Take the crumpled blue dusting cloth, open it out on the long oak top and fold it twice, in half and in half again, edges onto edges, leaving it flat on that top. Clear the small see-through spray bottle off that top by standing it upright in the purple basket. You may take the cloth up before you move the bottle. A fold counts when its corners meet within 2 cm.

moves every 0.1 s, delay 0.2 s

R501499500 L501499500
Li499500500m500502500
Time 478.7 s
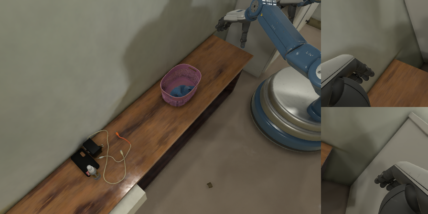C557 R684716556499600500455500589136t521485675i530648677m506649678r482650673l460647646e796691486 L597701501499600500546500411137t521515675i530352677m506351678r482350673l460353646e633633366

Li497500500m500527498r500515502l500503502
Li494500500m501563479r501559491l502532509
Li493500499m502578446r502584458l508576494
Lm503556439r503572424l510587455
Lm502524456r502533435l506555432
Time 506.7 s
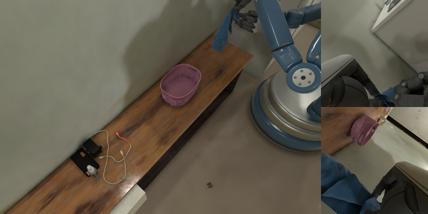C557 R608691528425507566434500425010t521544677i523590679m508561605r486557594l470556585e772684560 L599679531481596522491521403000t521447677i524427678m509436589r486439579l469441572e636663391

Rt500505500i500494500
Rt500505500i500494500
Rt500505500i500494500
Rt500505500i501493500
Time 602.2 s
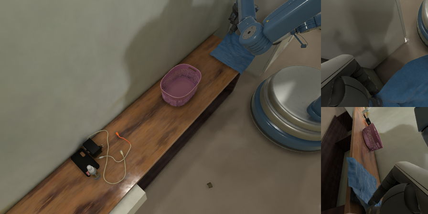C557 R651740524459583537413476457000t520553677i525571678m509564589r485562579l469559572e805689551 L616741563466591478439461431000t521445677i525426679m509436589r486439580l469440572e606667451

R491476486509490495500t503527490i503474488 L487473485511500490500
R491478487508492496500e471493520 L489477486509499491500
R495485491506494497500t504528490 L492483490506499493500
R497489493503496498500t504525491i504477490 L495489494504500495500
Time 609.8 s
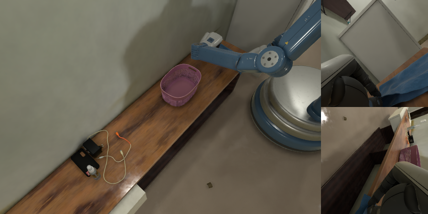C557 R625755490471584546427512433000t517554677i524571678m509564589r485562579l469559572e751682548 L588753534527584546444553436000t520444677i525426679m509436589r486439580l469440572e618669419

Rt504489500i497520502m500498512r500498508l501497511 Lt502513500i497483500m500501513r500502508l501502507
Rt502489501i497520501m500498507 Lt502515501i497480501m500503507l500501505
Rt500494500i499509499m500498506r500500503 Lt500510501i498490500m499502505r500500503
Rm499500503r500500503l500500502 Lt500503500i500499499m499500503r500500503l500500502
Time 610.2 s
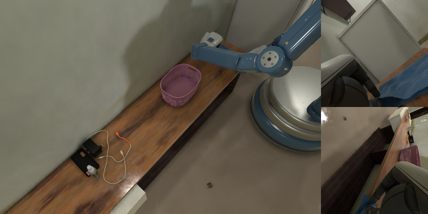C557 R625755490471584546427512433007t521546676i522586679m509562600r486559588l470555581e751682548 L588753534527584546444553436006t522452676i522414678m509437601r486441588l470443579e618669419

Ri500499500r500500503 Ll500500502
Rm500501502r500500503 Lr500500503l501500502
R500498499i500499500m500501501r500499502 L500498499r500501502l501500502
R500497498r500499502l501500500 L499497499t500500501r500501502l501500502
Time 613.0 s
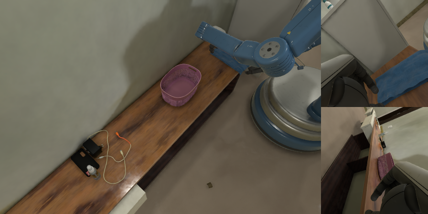C557 R632745478453582533421479442012t521543676i523590678m508562605r486558593l470555584e781693528 L582741521506598517436517425014t521458677i523409678m507438606r486443594l470444584e604646401

R518500524494505503500m499500500 L509499495497484499500t500511500i500488500
R520500526493505504500 L509498495497482499500t500512500i500489500
R522500527492506504500i501500500m499500500 L510498494498482498500t500510500i499491500
R522500527492506504500 L510498495498482498500
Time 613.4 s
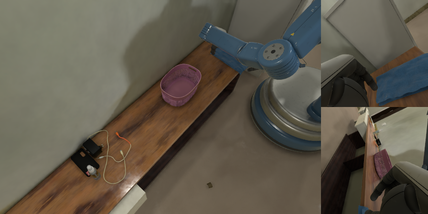C557 R639745486452583528419471449012t521543676i523590678m507562606r486558593l470555584e792694530 L585741519505599514454515412035t521472676i524394678m507438606r486443594l470444584e607643395

R522499527493506504500 L510498495497481498500
R522500528493507504500i501501500m499500500 L510498495497481499500
R522500528492507504500 L510498494497482499500
R521500528492507504500i501501500 L511498494497482499500m501500500
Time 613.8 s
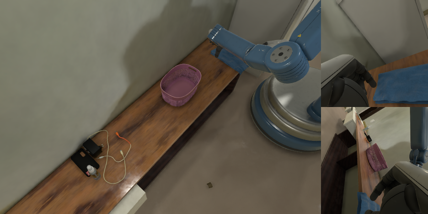C557 R647745497450583523417461460011t521543676i525589678m506562606r486558593l470555584e806693532 L588741517504599511479512403043t521478676i523389678m507438605r486443594l470444584e609639388

R521500528493506504500 L511498495497482498500i499500500
R522500527493506504500m499500500 L511498496497481498500
R522500527493507504500 L510498496497481499500
R522499527493507504500 L510499495497481499500i499500500m501500500
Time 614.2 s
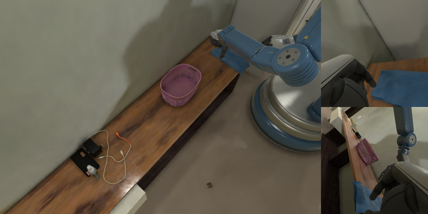C557 R654745507448583518416454471012t521543676i526590678m506562606r486558593l470555584e818691532 L592740515505600509501509400044t521478676i523389678m508438605r486443594l470444584e618641383

R522501527493507504500i501500500 L509499495497482499500
R521500528493506504500m499500500 L510499495497482499500
R520500525493506503500 L511499494498483499500
R518500522494505503500 L515500493500484500500
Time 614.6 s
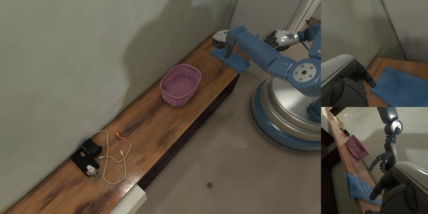C557 R663745518445582514417447484012t521543676i527590678m505562606r486558593l470555584e829688530 L595740513505600506528505404044t521478676i522389678m509438606r486443594l470444584e638654380

R513500516496504502500 L520501489503486503500
R509500512497503502500i500501500m499500500 L525502486507488505500
R505499505i501501500 L531504482511491508500
L534505480513492509500
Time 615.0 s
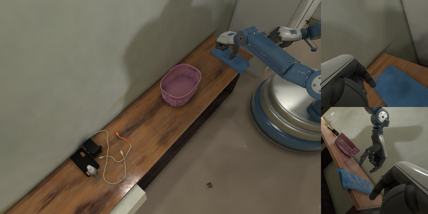C557 R669745526442581510418442494012t521543676i528589678m504562606r486558593l470555584e835686529 L602741508501599511549509414044t521478676i521389678m509438606r486443594l470444584e664662379

Rm499500500 L537506478514493510500
L536506479515493510500
Rm499499500 L535509479515494511500
Ri501500500 L534512480515494511500
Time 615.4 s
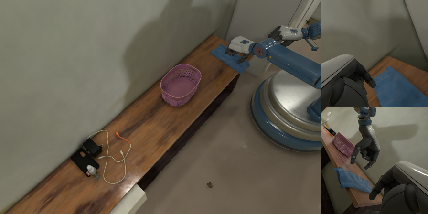C557 R670745527442581510419442494012t521543676i529590678m504562606r486558594l470555584e835686528 L614742502489596527555529421044t521478676i521389678m509438606r486443594l470444584e695657373

Rm498500499 L531517482515495511500
L527522484515495511500
L521525487513496510500
L517525490511497508500
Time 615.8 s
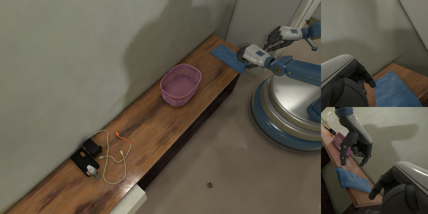C557 R670745527442581510419442494012t521543676i530590678m502562606r486558594l470555584e835686528 L625746496472585544554552434044t521478676i521389678m509438606r486443594l470444584e711652372

Ri500501500m499500500 L511520494508499506500
L507515496505499504500
L503507498
hold
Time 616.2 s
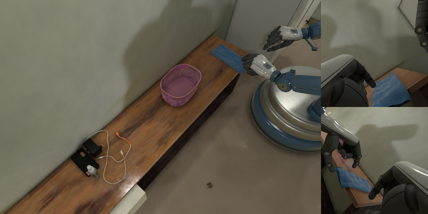C557 R670745527442581510419442494012t521543676i531590678m502562606r486558594l470555584e835686528 L631754493461574555549567445044t521478676i521389678m509438606r486443594l470444584e712655376

L500500500
L500500500500500500500
hold
hold
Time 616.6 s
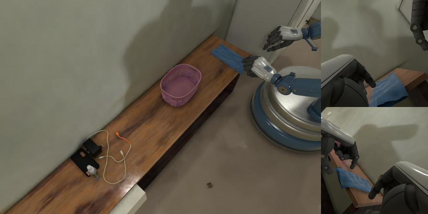C557 R670745527442581510419442494012t521543676i531590678m502562606r486558594l470555584e835686528 L631756492460573555549568446044t521478676i521389678m509438606r486443594l470444584e712655376

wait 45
Rr499500500
hold
hold
hold
hold
hold
Rr501500500
hold
hold
hold
hold
hold
hold
L499505503
L496510505
L493513508
